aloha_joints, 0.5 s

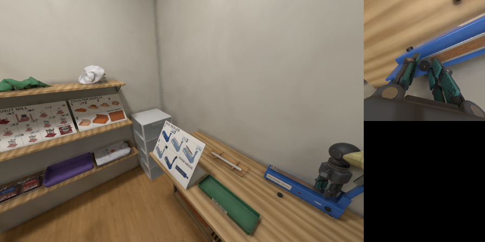R joints 109 47 58 86 99 77 -84, 842 -386 107, 2 -11 -99, 88 48 -4, 33. Torso joints 606. Camera 130 44 687, 78 45 -43, 50 -87 0
[1.910, 0.827, 1.014, 1.506, 1.720, 1.341, -1.463, 0.29, 0.606]

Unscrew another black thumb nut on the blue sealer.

[1.927, 0.815, 0.984, 1.501, 1.742, 1.328, -0.469, 0.29, 0.607]
